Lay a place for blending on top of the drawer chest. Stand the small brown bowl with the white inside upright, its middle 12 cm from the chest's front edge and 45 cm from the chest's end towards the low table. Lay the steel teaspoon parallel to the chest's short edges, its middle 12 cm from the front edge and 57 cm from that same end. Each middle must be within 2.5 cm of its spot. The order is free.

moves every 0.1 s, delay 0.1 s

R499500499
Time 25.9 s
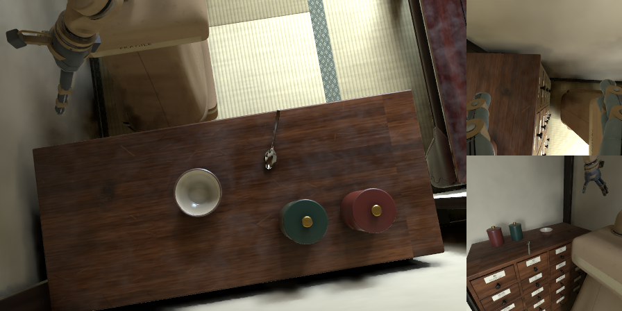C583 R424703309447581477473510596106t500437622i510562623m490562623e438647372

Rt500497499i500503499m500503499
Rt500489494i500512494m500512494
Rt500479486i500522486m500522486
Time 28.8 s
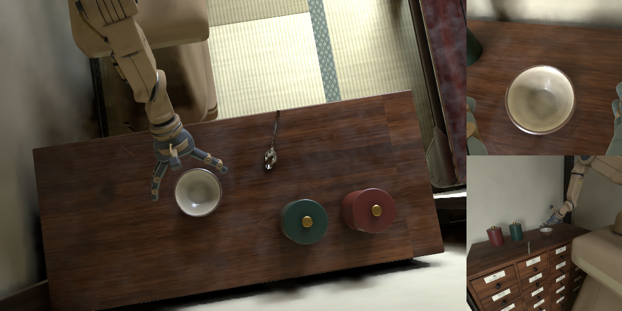C583 R478754266527561426406500466106t500424615i510575616m490575616e455670327

hold
hold
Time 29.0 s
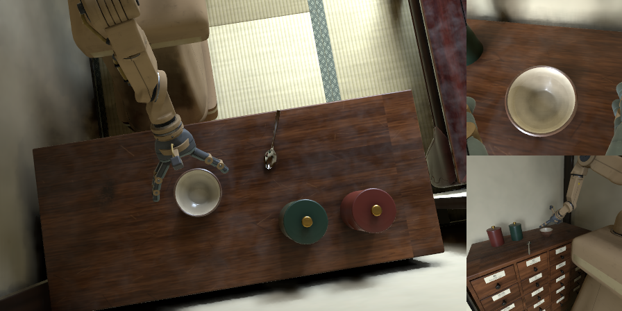C583 R479754266528561426406500465106t500424615i510575616m490575616e455670327

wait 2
R499500499
R498500499
R498500499
hold
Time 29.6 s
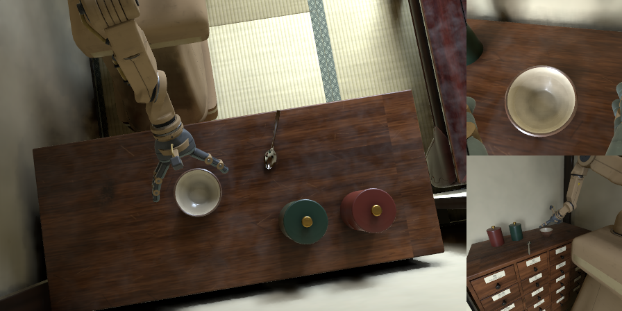C583 R478754266528561426406500465106t500424615i510575616m490575616e455670327

hold
R501505499
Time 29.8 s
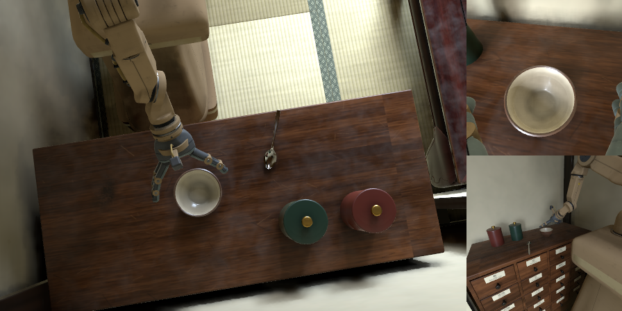C583 R478754266528561426406500465106t500424615i510575616m490575616e455670327

R503512498
R504519496500499500500
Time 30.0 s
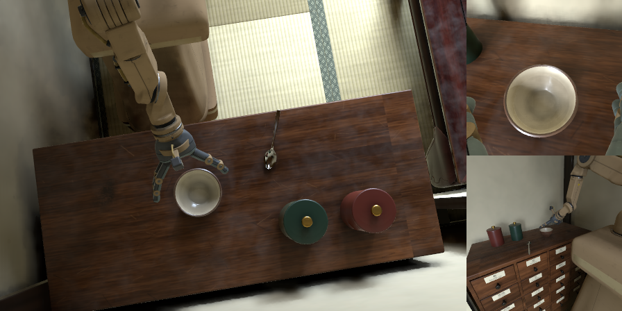C583 R479756265528561426406500465106t500424615i510575616m490575616e456672326

R505523494
R504523494
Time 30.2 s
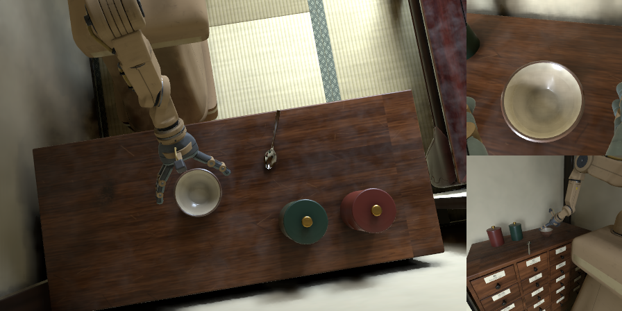C583 R480760264528561426407500464106t500424615i510575616m490575616e457674325

R502520495
R501516496
